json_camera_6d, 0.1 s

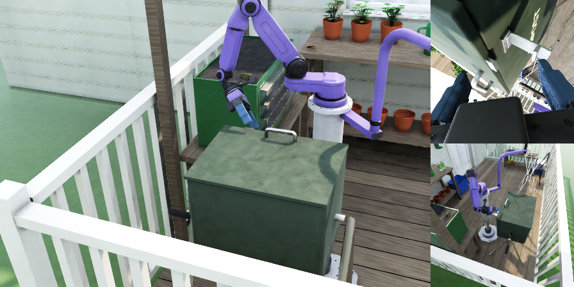R 128 -72 1749, 43 85 -31, 34 17 93, 94. Camera 1826, -6 -86 -52
{"arm": {"position": [0.128, -0.072, 1.749], "rotation": [-0.838, 0.504, 0.211, 0.336, 0.170, 0.926], "gripper": 0.094}}

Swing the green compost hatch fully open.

{"arm": {"position": [0.126, -0.083, 1.738], "rotation": [-0.837, 0.504, 0.212, 0.336, 0.168, 0.927], "gripper": 0.094}}
